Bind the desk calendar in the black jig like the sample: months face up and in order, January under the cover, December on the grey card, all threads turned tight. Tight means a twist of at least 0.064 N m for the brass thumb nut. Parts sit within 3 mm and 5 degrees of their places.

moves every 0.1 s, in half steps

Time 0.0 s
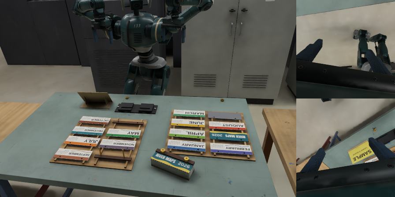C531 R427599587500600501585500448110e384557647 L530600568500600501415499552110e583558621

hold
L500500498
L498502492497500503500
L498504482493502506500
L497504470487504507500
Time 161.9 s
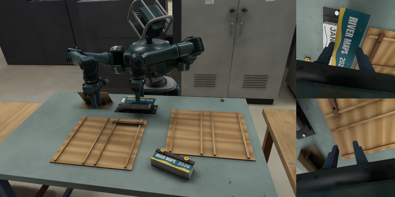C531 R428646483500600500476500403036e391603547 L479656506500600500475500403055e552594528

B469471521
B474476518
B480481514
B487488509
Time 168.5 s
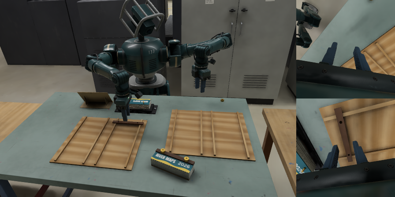C531 R463664478500600500482500402036e419612539 L564655521500600500537500407042e606608581

L606506506500482500500
L604516507500484498500
L595530505500488498500
L585546505
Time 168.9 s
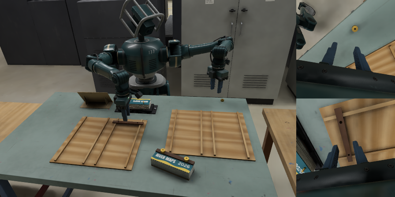C531 R463664478500600500482500402036e419613539 L585660522499600500547500412042e612616591

L567552505
L540546503
L518532500
hold
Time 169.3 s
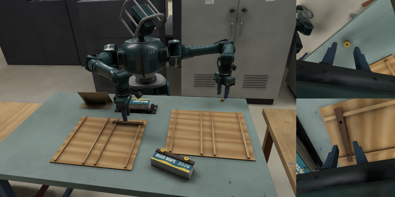C531 R463664478500600500482500402036e419613539 L593668523500600500547500412042e615622595

hold
hold
L500500500
R500504500
R502516500500502500500
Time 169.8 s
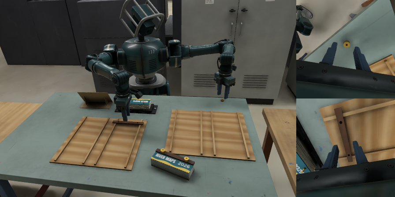C531 R463664478500600500482500402036e419613539 L593668523500600500547500412042e615622595

R504530499
R504536499
R502534500
R498520500
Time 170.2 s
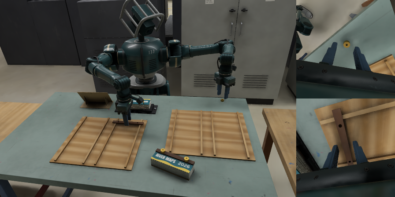C531 R464672478500600500482500402036e419616538 L593668523500600500547500412042e615622595

hold
R500500500
R502500500500500500473
hold
R500500500
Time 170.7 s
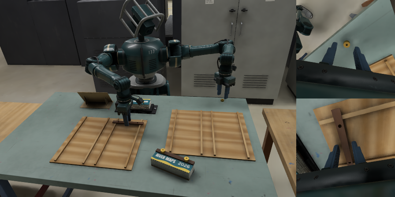C531 R464672478500600500481500402026e418616538 L593668523500600500547500412042e615622595

hold
hold
hold
R500498500
R500484502
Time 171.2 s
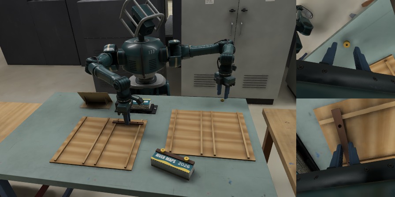C531 R464672478500600500481500402015e418616538 L593668523500600500547500412042e615622595

R501466506500500500504
R504446518
R508436533
R513440555e473452518
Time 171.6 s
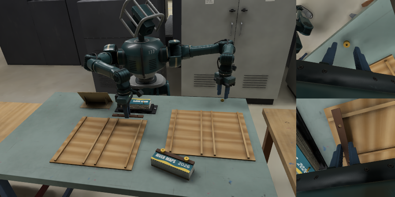C531 R464661481500600499481499402015e417611539 L593668523500600500547500412042e615622595

R517452574
R519474584
R521492590
R520502588
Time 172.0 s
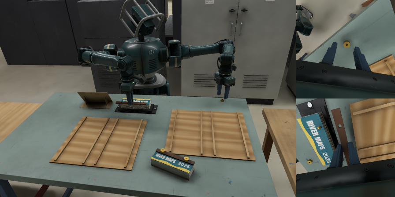C531 R468655499500600499481499402015e408603544 L593668523500600500547500412042e615622595

R519506584
R515508566502502500500
R510508545
R505506523
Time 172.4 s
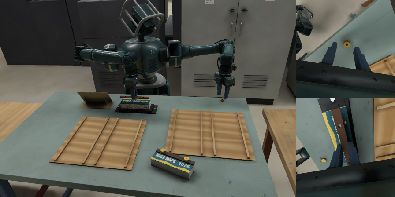C531 R472656513500600500481500402015e404601546 L593668523500600500547500412042e615622595

hold
hold
hold
R500500498
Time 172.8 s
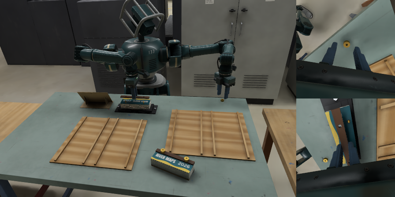C531 R472656514500600500480500402015e404601546 L593668523500600500547500412042e615622595

R501500494500500498500
R500502492499500496500
R500502490499500496500
R500502492499500496500
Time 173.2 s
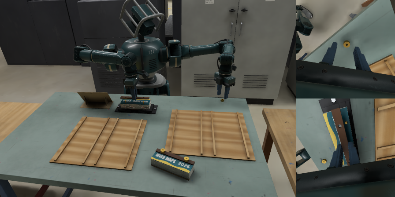C531 R472657512502600500480500402015e403601546 L593668523500600500547500412042e615622595

R500502492499500496500
R500502492499500496500
R500502490499500496500
R498502492499500496500
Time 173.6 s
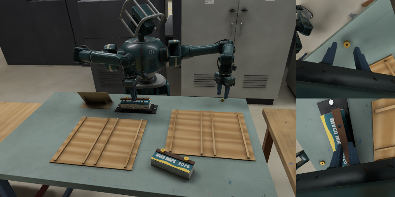C531 R472657510505600499481500402015e402603546 L593668523500600500547500412042e615622595

R498502492499500496500
R500504492
R501506494
R500508498
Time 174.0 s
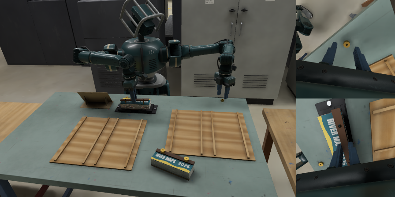C531 R472658509506600499480500402015e402603545 L593668523500600500547500412042e615622595

R500510500500500498500e498500500
R500512500e498498500
R500510500
R500510500
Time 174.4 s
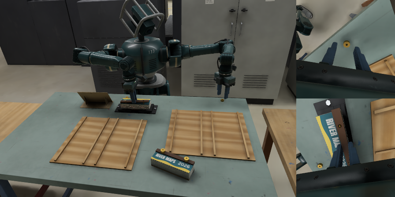C531 R471660509507600499480500402015e401603545 L593668523500600500547500412042e615622595

R500510500
R500512500
R500514500
R500516500
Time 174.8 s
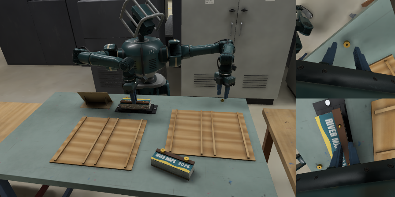C531 R472661509507600498480500402015e401604545 L593668523500600500547500412042e615622595

R500500500
hold
hold
hold
hold
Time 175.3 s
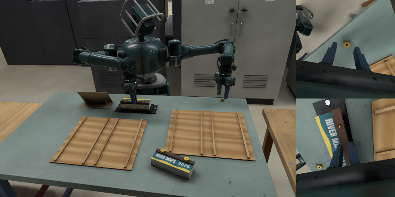C531 R472661509507600499480500402015e401604545 L593668523500600500547500412042e615622595

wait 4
R500502500
R500506502
R500510502
R500514502
R500518502
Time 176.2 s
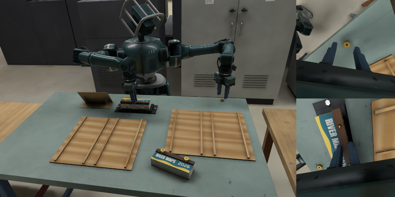C531 R472661509507600498480499402015e401604545 L593668523500600500547500412042e615622595

R500500500
hold
hold
hold
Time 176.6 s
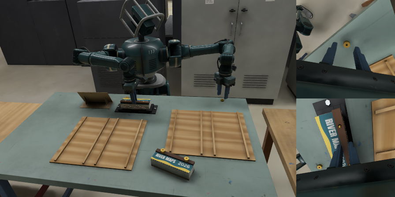C531 R472661509507600499480500402015e401604545 L593668523500600500547500412042e615622595

hold
hold
R500500502
hold
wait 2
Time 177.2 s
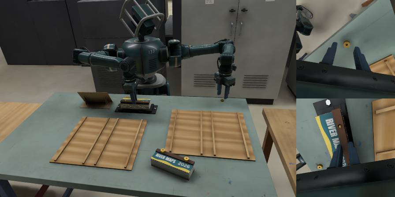C531 R472662509507600499481500402015e401604545 L593668523500600500547500412042e615622595

R500500500500500500515 L502514498
L503528495
L503532497
R500496500 L502528498500500500467
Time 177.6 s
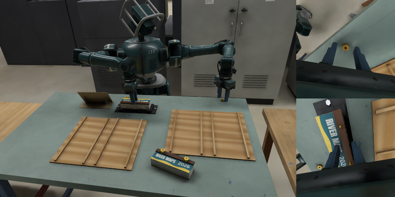C531 R472661509507600499481500402030e401604545 L593673522500600500547500412042e615623595

R498484500 L500520500
R496466501
R483446508
R465434516500500500512
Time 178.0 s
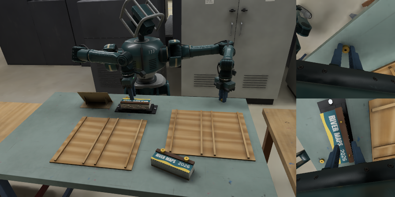C531 R469653511507600498480500402030e400602547 L593675522500600500547500412017e615623595

R439446528500500502500
R416468538501500504500 L500496500
R405486542501500504500 L498482500
R404496545501500504500e422504553 L492462500
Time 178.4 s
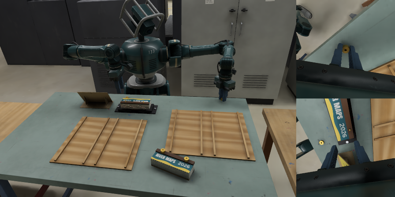C531 R451646519505600498480499402042e386600555 L593673522500600500547500412017e615623595

R406498544501500506500e427506556 L477438497
R404500545503500505500e427516558 L460422495
R405502542503498505500e431522559 L439428493500498500500
R409502541e438524561 L420446492500494500500
